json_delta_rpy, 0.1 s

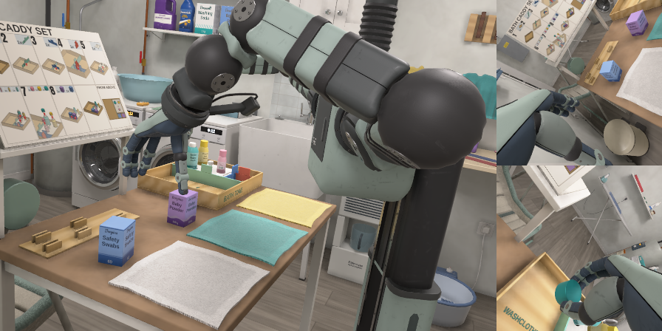R 468 -470 202, -6 -9 -99, 86 -51 0, 24, tips 12 20 104, 20 57 105, 5 56 105, -9 36 46. L 409 276 285, 0 0 -100, -76 64 0, 81, tips 13 10 103, 18 -89 104, 3 -89 105, -11 -90 102. Base. Camera 309 889 480, -4 -97 -25, -99 1 12

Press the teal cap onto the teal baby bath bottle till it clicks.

{"right": {"position": {"x": -1.1, "y": -16.4, "z": -0.9}, "rotation": {"roll": -0.3, "pitch": -0.2, "yaw": -0.9}, "grip": 0.11}}
